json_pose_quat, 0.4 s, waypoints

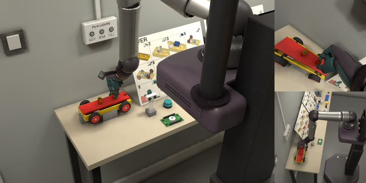R 538 114 90, 0 0 -100, 100 0 0, 5, tips 13 33 125, 17 60 125, 7 45 70, -10 42 62, -22 41 55. Base. Camera -474 589 884, 71 -41 -57, -51 -86 -1
{"arm": {"position": [0.538, 0.114, 0.090], "rotation": [0.002, -0.706, -0.708, 0.001], "gripper": 0.005, "thumb": [0.013, 0.033, 0.125], "index": [0.017, 0.060, 0.125], "middle": [0.007, 0.045, 0.070], "ring": [-0.010, 0.042, 0.062], "little": [-0.022, 0.041, 0.055]}, "base": [0.000, 0.000, 0.000]}

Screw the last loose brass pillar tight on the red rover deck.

{"arm": {"gripper": 0.012, "thumb": [0.015, 0.028, 0.125], "index": [0.014, 0.065, 0.125], "middle": [0.007, 0.045, 0.069], "ring": [-0.010, 0.042, 0.061], "little": [-0.021, 0.041, 0.056]}}
